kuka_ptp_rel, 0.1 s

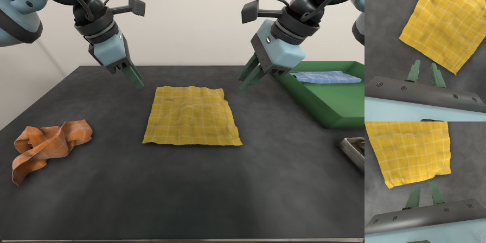R joints 150 44 -88 103 -77 85 -31, 558 -172 131, 24 21 -95, 97 0 24, 27. L joints 149 37 -88 99 -77 84 -9, 566 127 130, 23 -23 -95, -93 -33 -15, 27. Torso joints 218. Base. Head 0 49. Camera 250 0 312, 66 0 -75, 0 -100 0

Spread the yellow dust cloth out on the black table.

R: PTP_REL {A1 -0.22, A2 -1.14, A3 0.11, A4 -2.44, A5 -0.11, A6 0.27, A7 -1.28}
L: PTP_REL {A1 -0.28, A2 -1.03, A3 0.20, A4 -2.23, A5 -0.15, A6 0.44, A7 -4.10}
